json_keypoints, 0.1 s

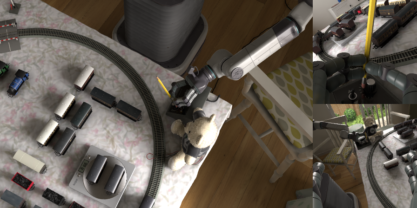R 529 -252 358, 12 94 -32, 95 -20 -23, 126, tips 0 -75 146, 12 74 147, -12 74 147. L 603 337 84, 85 -42 -32, -52 -72 -46, 0, tips 0 9 129, 12 -6 131, -12 -7 131. Camera 1125 483 1336, -35 -14 -92, -50 86 6
{"right": {"points": [514.7, -364.6, 395.6, 459.2, -237.4, 374.2, 598.6, -266.0, 341.0], "thumb": [0.0, -74.9, 145.6], "index": [11.5, 73.6, 146.7], "middle": [-11.5, 73.6, 146.7]}, "left": {"points": [500.5, 387.0, 121.7, 597.4, 329.7, 79.0, 607.8, 344.0, 88.2], "thumb": [0.0, 9.5, 129.4], "index": [11.5, -6.4, 130.5], "middle": [-11.5, -7.1, 131.3]}}

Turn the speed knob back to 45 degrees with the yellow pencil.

{"right": {"points": [514.8, -364.9, 395.5, 459.3, -237.7, 374.0, 598.7, -266.3, 340.9]}, "left": {"points": [498.0, 385.1, 120.8, 594.8, 327.7, 78.0, 605.3, 342.1, 87.1], "thumb": [0.0, -11.3, 108.5], "index": [11.5, 11.5, 116.9], "middle": [-11.5, 8.9, 121.4]}}
